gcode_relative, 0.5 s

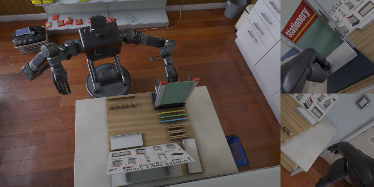R 472 -281 1035, 0 0 -100, 100 0 0, 96, tips 15 -12 123, 21 106 124, 4 106 125, -13 107 122, -28 104 102. L 611 352 947, 41 4 -91, -90 14 -40, 0, tips 15 -40 124, 22 -52 126, 4 -53 125, -13 -50 121, -28 -49 109. Base. Camera 1142 -81 1981, -44 19 -88, 32 95 4

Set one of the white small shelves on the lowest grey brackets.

T2 G91 G1 X-0.8 Y-2.0 Z11.1 A0.7 B0.2 C0.0 S0.0
T2 M100 (index) 0.5 -1.5 0.5
